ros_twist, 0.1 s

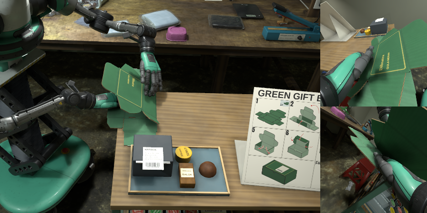R 468 40 771, 25 30 -92, 59 70 39, 29, tips 56 104 74, 27 143 97, 5 153 103, -18 145 98, -40 122 85. L 523 142 852, -17 -38 -91, -82 57 -8, 0, tips 55 -104 74, 23 -108 123, 6 -110 124, -12 -107 121, -36 -114 95. Base. Camera 976 -828 1639, -27 72 -64, 92 39 6

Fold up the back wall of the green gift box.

right_twist: {linear: {x: 0.000, y: 0.000, z: 0.000}, angular: {x: 0.00, y: 0.00, z: 0.00}}
right_gripper: {position: 0.015}
right_thumb: {thumb_x: 0.000, thumb_y: 0.000, thumb_z: 0.000}
right_index: {index_x: 0.000, index_y: 0.011, index_z: -0.011}
right_middle: {middle_x: 0.000, middle_y: 0.000, middle_z: 0.000}
right_ring: {ring_x: 0.000, ring_y: 0.000, ring_z: 0.000}
right_little: {little_x: 0.000, little_y: 0.000, little_z: 0.000}
left_twist: {linear: {x: 0.000, y: 0.000, z: 0.000}, angular: {x: 0.00, y: 0.00, z: 0.00}}
left_gripper: {position: 0.001}
left_thumb: {thumb_x: 0.000, thumb_y: 0.000, thumb_z: 0.000}
left_index: {index_x: -0.020, index_y: 0.025, index_z: 0.001}
left_middle: {middle_x: -0.019, middle_y: -0.007, middle_z: 0.001}
left_ring: {ring_x: 0.000, ring_y: 0.000, ring_z: 0.000}
left_little: {little_x: 0.000, little_y: 0.000, little_z: 0.000}
cmd_vel: {linear: {x: 0.000, y: 0.000}, angular: {z: 0.00}}
